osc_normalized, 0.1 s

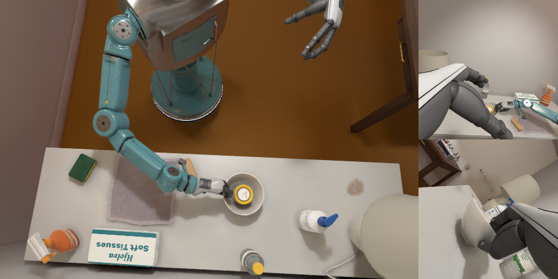R 715 -247 857, 49 23 -84, 49 73 48, 0, tips 17 39 123, 22 52 124, 5 55 124. L 509 103 1260, -16 -79 -59, -93 32 -18, 96, tips 15 12 123, 21 -106 124, 4 -106 125. Camera 741 -331 1893, -21 14 -97, 57 82 0

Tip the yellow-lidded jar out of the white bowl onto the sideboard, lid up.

[0.021, -0.016, 0.027, -0.092, 0.025, 0.052, 1.00, 0.000, 0.000, 0.000, 0.000, 0.000, 0.000, 0.000, 0.000, 0.000, 0.000, 0.000, 0.000, 0.000, 0.000, 0.000, -1.00, 0.000, 0.000, 0.000, 0.000, 0.000, 0.000, 0.000, 0.000, 0.000]
